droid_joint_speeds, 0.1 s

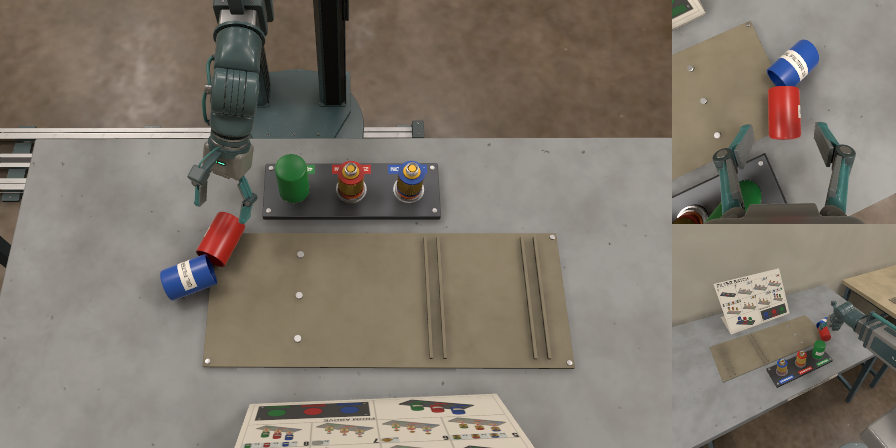R joints 1 86 15 14 -13 -59 26, 641 -55 101, 46 -20 -87, -39 -92 0, 75. Torso joints 698. Base. Camera 1167 167 1167, -42 -2 -91, 0 100 -2

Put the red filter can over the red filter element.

[0.00, -0.02, 0.001, 0.001, 0.00, 0.01, 0.00, 0.22, 0.000, 0.000, 0.000, 0.00]
